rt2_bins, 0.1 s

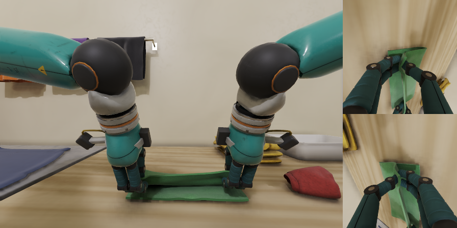R 518 -90 815, 53 4 -85, -85 2 -53, 0, tips 0 -8 146, 12 4 147, -12 4 147. L 487 108 815, 52 -3 -85, 85 3 52, 0, tips 0 10 147, 12 -6 148, -12 -6 147. Base. Head 6 0. Camera 182 9 956, 100 10 0, 10 -100 0

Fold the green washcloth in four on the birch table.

0 128 128 128 128 128 128 255 128 128 128 128 128 128 128 128 128 128 128 128 128 128 128 255 128 128 128 128 128 128 128 128 128 128 128 128 128 128
